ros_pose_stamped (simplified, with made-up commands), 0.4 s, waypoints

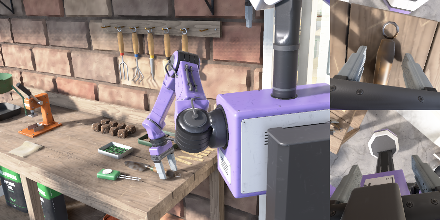R 415 -89 595, 0 0 -100, 0 -100 0, 94. L 473 277 21, -19 -19 -96, -71 71 0, 66. Camera -827 431 770, 93 -11 -34, -14 -99 -7
right_pose: {position: {x: 0.4146, y: -0.0887, z: 0.5951}, orientation: {x: -1.000, y: 0.000, z: 0.000, w: 0.000}}
right_gripper: {position: 0.0940}
left_pose: {position: {x: 0.4734, y: 0.2768, z: 0.0205}, orientation: {x: 0.379, y: -0.916, z: 0.052, w: 0.123}}
left_gripper: {position: 0.0660}

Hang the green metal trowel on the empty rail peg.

right_pose: {position: {x: 0.4144, y: -0.0889, z: 0.5952}, orientation: {x: -1.000, y: 0.000, z: -0.001, w: 0.000}}
left_pose: {position: {x: 0.4737, y: 0.2768, z: 0.0178}, orientation: {x: 0.375, y: -0.918, z: 0.048, w: 0.122}}
left_gripper: {position: 0.0260}
